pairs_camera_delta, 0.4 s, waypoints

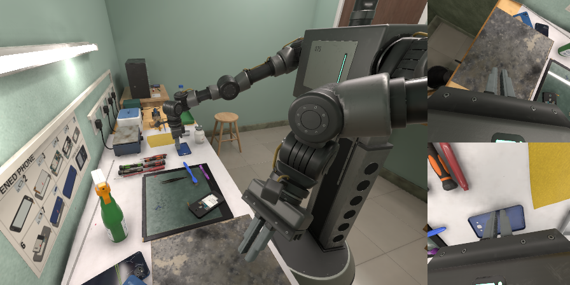R -189 21 1018, 3 88 48, -30 -45 84, 8. L 64 200 358, -47 87 11, -56 -39 73, 8. Camera 521, 0 -88 -48

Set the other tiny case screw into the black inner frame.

R: position x=+0 y=+6 z=+2 rotation rx=-0.1 ry=-0.5 rz=-0.2 grip=+1 | L: position x=+0 y=-1 z=+1 grip=+1
